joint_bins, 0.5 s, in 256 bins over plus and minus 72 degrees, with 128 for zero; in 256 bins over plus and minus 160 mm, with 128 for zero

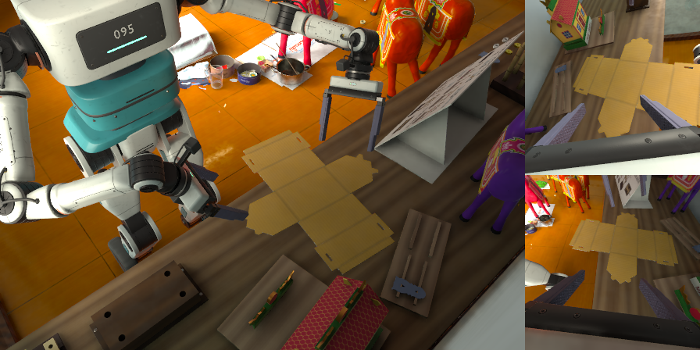R joints 49 25 -50 99 -105 78 -29, 472 20 124, 5 63 -77, 99 -10 -1, 128. L joints 27 57 -12 87 -95 80 -68, 532 375 123, 37 -46 -81, -92 -33 -23, 128. Torso joints 339. Base. Camera 998 -308 951, -49 41 -77, 64 77 0

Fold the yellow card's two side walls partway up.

146 94 108 85 111 134 133 255 183 102 91 53 107 160 69 255 128 128 128 128
